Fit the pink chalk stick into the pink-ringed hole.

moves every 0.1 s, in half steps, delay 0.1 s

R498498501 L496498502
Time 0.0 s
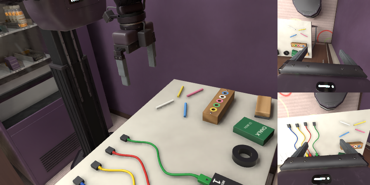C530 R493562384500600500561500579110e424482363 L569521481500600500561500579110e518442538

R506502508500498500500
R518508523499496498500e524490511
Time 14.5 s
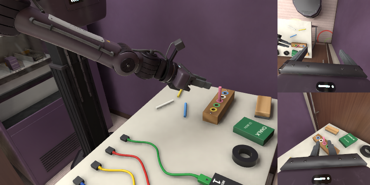C530 R543585401584551518521501402026e428504364 L569521481500600500561500579110e518442538

R488476497
R496490500
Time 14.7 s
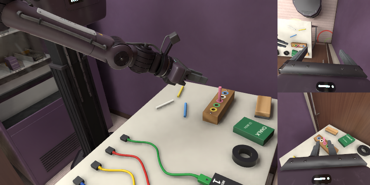C530 R541580401584551519521501402026e425501362 L569521481500600500561500579110e518442538

hold
hold
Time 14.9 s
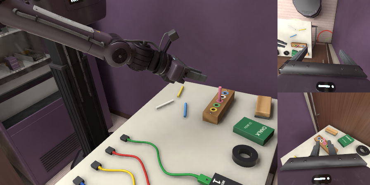C530 R540579401584551519521501402026e424501362 L569521481500600500561500579110e518442538

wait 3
R498500501
hold
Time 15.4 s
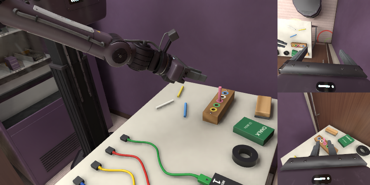C530 R540579401584551519521501402026e424501362 L569521481500600500561500579110e518442538

hold
hold
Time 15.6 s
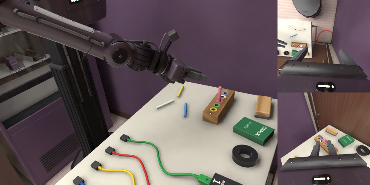C530 R541579401584551519521501402026e424501362 L569521481500600500561500579110e518442538

hold
hold
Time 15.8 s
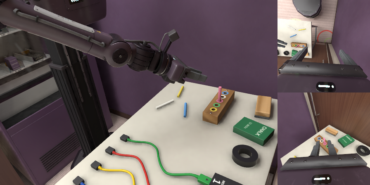C530 R541579401584551519521501402026e424501362 L569521481500600500561500579110e518442538

hold
hold
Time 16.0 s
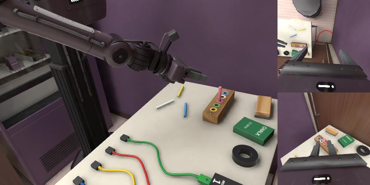C530 R541579401584551519521501402026e424501362 L569521481500600500561500579110e518442538

hold
hold
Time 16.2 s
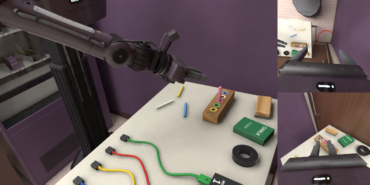C530 R541579401584551519521501402026e424501362 L569521481500600500561500579110e518442538

done
